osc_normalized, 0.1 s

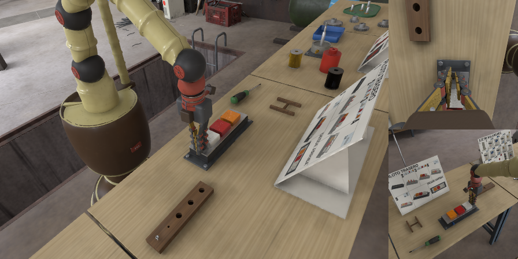R 621 -26 64, 1 0 -100, -100 -5 -1, 8. Base. Camera 1005 -461 628, -51 56 -65, 78 62 -8

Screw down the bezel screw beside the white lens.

[-0.008, 0.001, 0.000, 0.008, -0.001, -0.322, 0.92, 0.000, 0.000, 0.000]
